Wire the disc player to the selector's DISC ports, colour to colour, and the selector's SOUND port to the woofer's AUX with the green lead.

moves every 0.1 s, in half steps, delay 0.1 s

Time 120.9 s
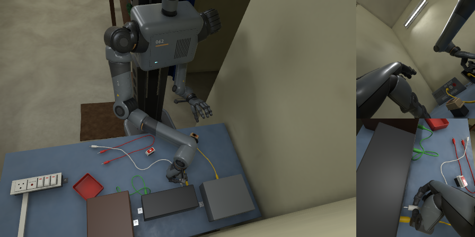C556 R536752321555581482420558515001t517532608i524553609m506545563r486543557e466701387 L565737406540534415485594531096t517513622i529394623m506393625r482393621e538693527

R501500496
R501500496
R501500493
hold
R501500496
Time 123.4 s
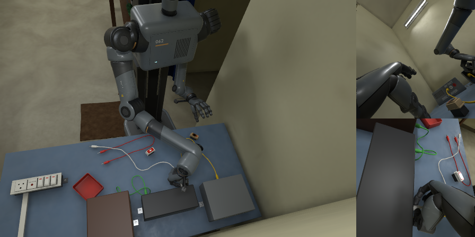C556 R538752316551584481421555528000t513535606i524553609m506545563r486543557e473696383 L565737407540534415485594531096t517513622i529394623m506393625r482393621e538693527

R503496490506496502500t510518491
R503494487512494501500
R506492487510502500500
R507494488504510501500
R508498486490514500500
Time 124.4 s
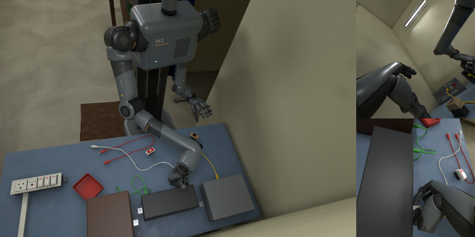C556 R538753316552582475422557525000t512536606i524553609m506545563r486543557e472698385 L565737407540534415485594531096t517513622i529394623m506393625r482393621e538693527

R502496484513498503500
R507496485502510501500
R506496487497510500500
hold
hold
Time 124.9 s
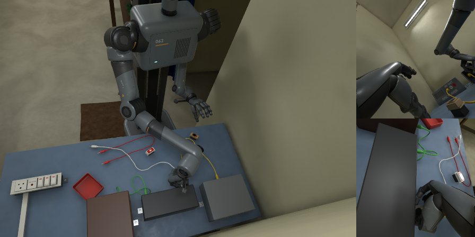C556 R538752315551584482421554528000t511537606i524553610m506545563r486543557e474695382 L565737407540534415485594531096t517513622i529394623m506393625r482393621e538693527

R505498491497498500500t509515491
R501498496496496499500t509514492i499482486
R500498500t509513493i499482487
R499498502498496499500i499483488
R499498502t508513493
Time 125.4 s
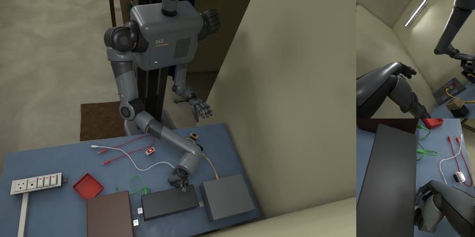C556 R538752316552583481421555527000t511536606i524553609m506545563r486543557e473697383 L565737406540534415485594531096t517513622i529394623m506393625r482393621e538693527

Rt508513493i499484489
R500498500499498502500
Rt507512493
Rt505509495i499488492
Rt502503499i500496498
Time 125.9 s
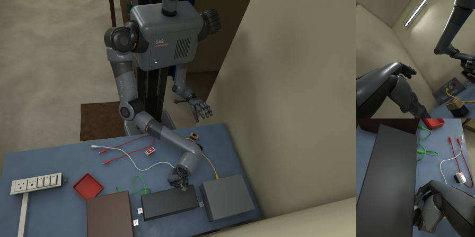C556 R538752316552583481420555525000t512536606i524553610m506545563r486543557e473697384 L565737406540534415485594531096t517513622i529394623m506393625r482393621e538693527

Rt500499500i500501500
Ri500501500
Rt500498500i500502500
Rt500498500i500502499
Rt501494500i501507499m500500502r500499502
Rt504494501i501509499m500499506r500499505
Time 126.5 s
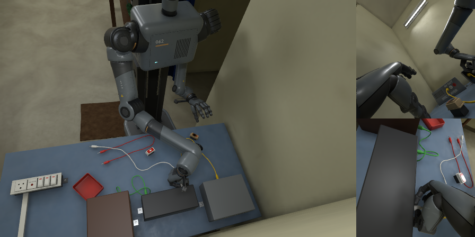C556 R538752316552583481420555525001t511533607i525556610m506545563r486543557e473697384 L565737406540534415485594531096t517513622i529394623m506393625r482393621e538693527

Rt504497501i500506500m500500506r500499505
Rt504500501i500502500m500500506r500499505
Rt505500501i500499500m500500506r500499505
Rr500499505
Rt505500501m500499504
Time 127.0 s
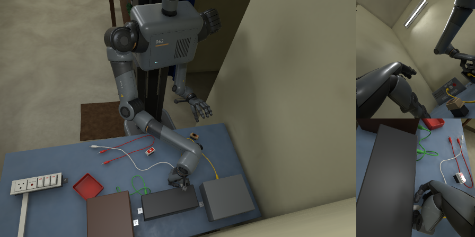C556 R538752316552583481420555524007t515530607i525563609m506544571r487541563e473697384 L565737407540534415485594531096t517513622i529394623m506393625r482393621e538693527

hold
R498500496t505499500m500500501
R494494495
R487486497
R481476505
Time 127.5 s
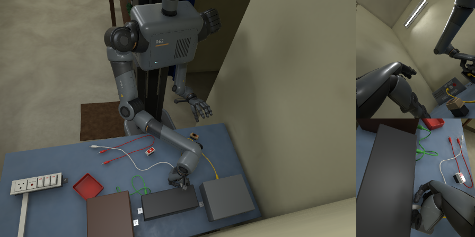C556 R538752317552583481420555524007t517530607i525562609m506544575r487540567e472697384 L565737407540534415485594531096t517513622i529394623m506393625r482393621e538693527

R476472517
R475474539t500499500e464522520
R474480553t497501500e459526529
R476486563e463528537
R481492564
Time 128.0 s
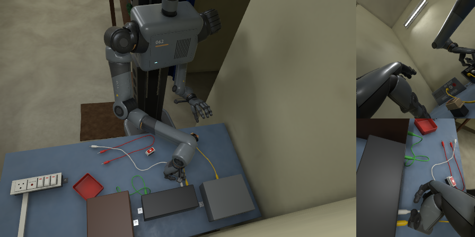C556 R532746324552583481420555525008t520529607i525562609m506544575r487540567e464702388 L565737406540534415485594531096t517513622i529394623m506393625r482393621e538693527

R485498552t499501500
R492500537
R495500522
R497500510
R499500504
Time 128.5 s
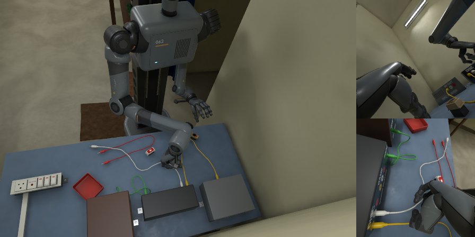C556 R528745336552583481420555525006t517530608i525562609m506544575r487540567e459707397 L565737406540534415485594531096t517513622i529394623m506393625r482393621e538693527

hold
R499500502
R499500502
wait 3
Lm500507500r500502500
Lm500533495r502520501
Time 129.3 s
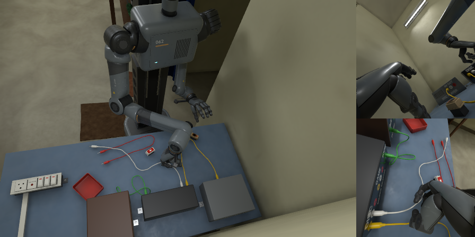C556 R528745337552583481420555525006t517530608i525562609m506544575r487540567e458707397 L565737406540534415485594531096t517513622i529394623m506393625r482393621e538693527

Li500501500m500556474r504551488
Lm500552458r505563459
Lm500530460r503545449
hold
Lm500503492
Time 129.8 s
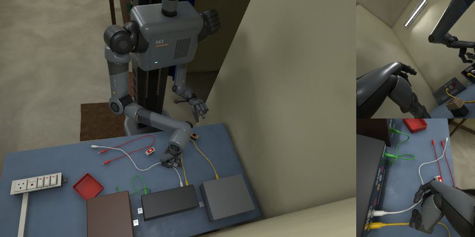C556 R528745337552583481420555525006t517530608i525562609m506544575r487540567e458707397 L565737406540534415485594531071t517513622i529395624m506455583r487460579e538693527

Lm500501494r500500494
Lr500499496
Le485498496
Le471496492
R499498502501498498500 L500500497t500497501i499508502e470498489
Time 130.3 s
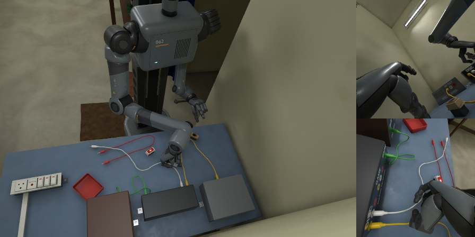C556 R528744337552583481420555525006t517530608i525562609m506544575r487540567e458707397 L565738406540534415485594531071t517513622i529395624m506456575r487460567e537693527

R496484505501492498500 L503498477501508506500t500492502i499513502e496508489
R493470509500484500500 L507496455501518511500t500488502i499516499e523520487
R488458516500476500500 L509494436505526517500t500490501i499512495
R480452520500470500500e468494492 L511492427507528521500t500490498i499510489
R471450518500468500500e447484476 L512490426508528522500t500490493i499511486
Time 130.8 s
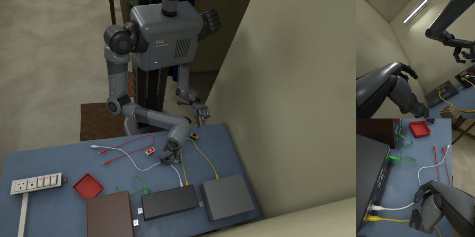C556 R526738340555583489418556514006t517530608i525562609m506544575r487540567e456707397 L566737396524539411482592535049t517501624i527414622m506456575r487460567e538696523

R464454517500468500500e427472463 L511488427511528521500t500489488i499510489
R457460519500470500500e423468465 L510486432514526521500t500488486i499510494
R452464519501470498500e428470479 L512484433518524522500t500490489i499510498
R451470517503470500500e435474492 L514484440521520524500t500490494i499505499
R448472515502470501500e440476499 L515484446523516523500t500491498i500505500
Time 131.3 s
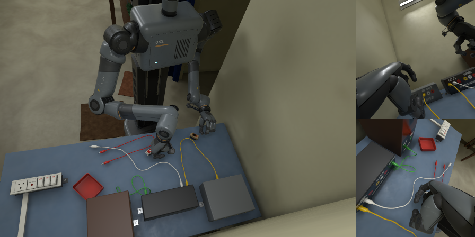C556 R515726345556583504418556490006t517530608i525562609m506544575r487540567e438701390 L568734377493552415474582552024t517483608i526430609m506456575r487460567e552704515

R449478513500474500500e437472499 L516488454525510523500t500495500i500503500
R453482511500478500500e435462495 L514490460528506522500
R460488509500480500500e441458491 L513490470531502522500t500499500
R468492505500484500500e451460492 L517494478531498522500t500498500e468514457
R482496504e471476495 L518500486530492521500t500497500e471512459
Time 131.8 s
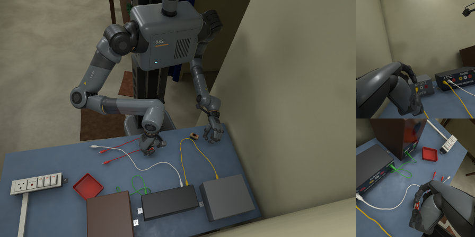C556 R503721348553583516422556472006t517530608i525562609m506544575r487540567e422692389 L571731366475568431463559572015t517476608i526434609m506456575r487460567e553709504

L519504492529488518500t500499499i500503499r500500499e473508463
L521506499529484518500t500493497i499509497m500500498r500500497e473506466
L522506505529482515500t500499500i500501500m500499500r500500499e478504470
L521508509527480514500t500499501i500497501m500500501r500500501e481502475
L519508512526476513500e485502480
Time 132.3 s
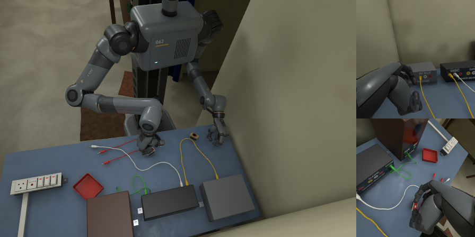C556 R501721349553583517422556471006t517530608i525562609m506544575r487540567e418689388 L576733366470579447445531578008t517472607i525438608m506456574r487460565e546711494

L519508518523474513500r500500501e487502484
L520508520523474513500e490502490
L520510523521472512500e495500491
L520508523521470509500e498500493
L519508528519470508500e500500497
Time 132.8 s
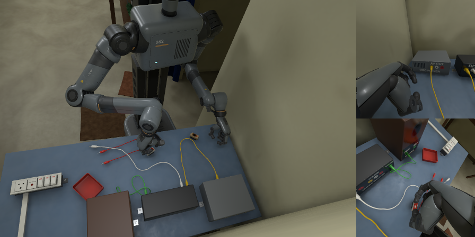C556 R501721349553583517422556471006t517530608i525562609m506544575r487540567e418689388 L582736372471586457425507565011t517473608i526434609m506456575r487460567e543712490

L518506529519470508500e503500500
L518508532517468508500e504500501
L520506533515468507500e507502501
L518504535516466505500e510502503
L517502534515466504500e512500501
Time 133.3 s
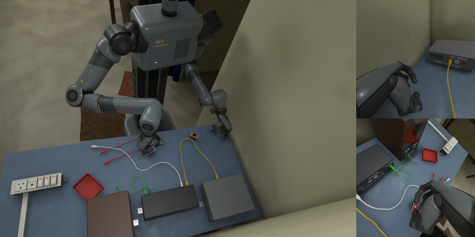C556 R501721349553583517422556471006t517530608i525562609m506544575r487540567e418689388 L587738380476590463409493540011t517473608i526434609m506456575r487460567e544712491

L514500534513468503500e513500506
L514500534510470503500e518502506
L512500530509474502500e521502506
L508500522509480502500e523502506
L503500512e516500502
